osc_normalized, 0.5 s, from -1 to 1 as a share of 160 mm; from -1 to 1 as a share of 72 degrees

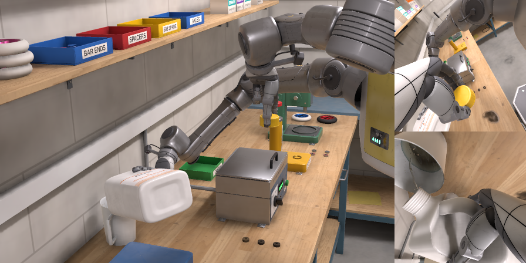R 591 -533 206, 85 52 6, -14 33 -93, 104, tips 8 -13 131, 26 119 132, 7 117 134, -10 120 128. L 359 -184 490, 0 1 -100, 57 82 1, 40, tips 14 -22 134, 25 -78 135, 7 -77 135, -11 -46 60. Camera 1002 866 853, -38 -87 -31, -91 41 -3

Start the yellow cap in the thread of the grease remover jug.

[-0.006, 0.029, 0.011, -0.093, -0.030, 0.000, -0.93, 0.000, 0.000, 0.000, 0.000, 0.000, 0.000, 0.000, 0.000, 0.000, 0.000, 0.000, 0.000, -0.003, 0.002, 0.001, 0.000, 0.000, 0.000, 0.53, 0.000, 0.000, 0.000, 0.000, 0.000, 0.000, 0.000, 0.000, 0.000, 0.000, 0.000, 0.000]
